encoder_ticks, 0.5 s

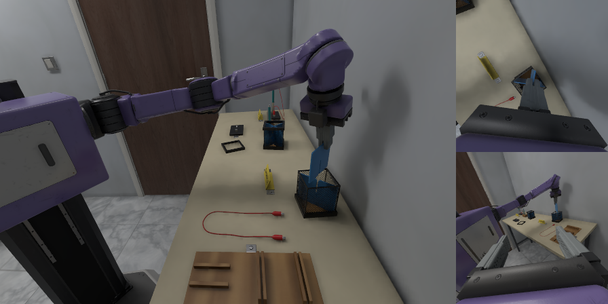R joints 149 104 43 132 2 -68 133, 352 -173 301, 2 100 -7, 100 -3 -4, 94. L joints 95 50 105 54 14 134 34, 605 519 194, 2 28 -96, 100 -8 0, 2. Torso joints 660. Base. Camera 749 7 444, -60 65 -47, 76 64 -9
3742,3230,2542,3551,2070,1270,3567,94,3126,2613,3245,2660,2208,3575,2432,2,660,0,0,2048

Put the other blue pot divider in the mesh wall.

3742,3230,2543,3551,2070,1270,3567,94,3083,2629,3266,2692,2220,3541,2474,3,660,0,0,2048
